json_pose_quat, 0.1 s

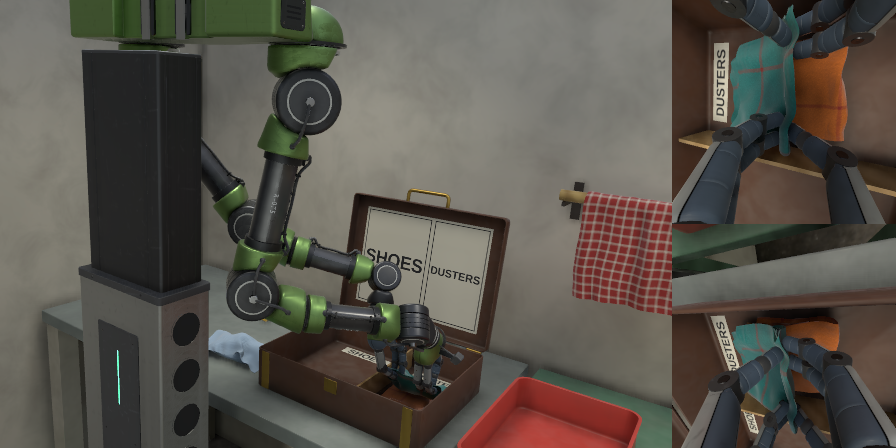R 386 -388 858, 28 2 -96, -96 0 -28, 0, tips 0 -9 145, 12 6 147, -12 8 147. L 386 -292 859, 27 -24 -93, -96 0 -28, 0, tips 0 8 146, 12 -9 147, -12 -9 145. Base. Camera -780 -909 1532, 80 56 -23, 58 -81 5
{"right": {"position": [0.386, -0.388, 0.858], "rotation": [0.107, -0.701, 0.698, -0.095], "gripper": 0.000, "thumb": [0.000, -0.009, 0.145], "index": [0.012, 0.006, 0.147], "middle": [-0.012, 0.008, 0.147]}, "left": {"position": [0.386, -0.292, 0.859], "rotation": [0.014, -0.684, 0.706, -0.184], "gripper": 0.000, "thumb": [0.000, 0.008, 0.146], "index": [0.012, -0.009, 0.147], "middle": [-0.012, -0.009, 0.145]}, "base": [0.000, 0.000, 0.000]}

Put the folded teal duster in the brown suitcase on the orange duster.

{"right": {"position": [0.385, -0.389, 0.857], "rotation": [0.105, -0.700, 0.700, -0.093], "thumb": [0.000, 0.004, 0.139], "index": [0.012, -0.005, 0.142], "middle": [-0.012, -0.001, 0.143]}, "left": {"position": [0.385, -0.292, 0.857], "rotation": [0.014, -0.683, 0.707, -0.183], "thumb": [0.000, -0.005, 0.139], "index": [0.012, 0.004, 0.142], "middle": [-0.012, -0.002, 0.143]}}
